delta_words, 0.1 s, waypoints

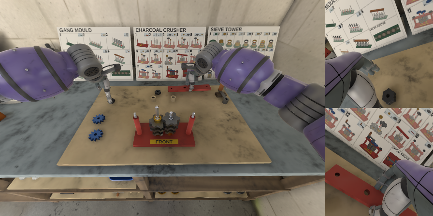R 143 348 505, 0 100 0, -1 0 100, 34, tips 15 23 124, 23 72 125, 7 72 125, -10 42 56. L -252 334 428, 0 100 0, 43 0 -90, 96, tips 15 12 123, 24 -105 124, 7 -106 125, -10 -41 66. Base. Head 0 45. Camera 406, 0 71 71, 100 0 0

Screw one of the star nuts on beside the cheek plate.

R up 2 tipaway 0 close 14t503527492i498485497m500488496r500499500 L right 0 tipaway 0t500500500i500500500m500500500r500500500 B500500500 E499500
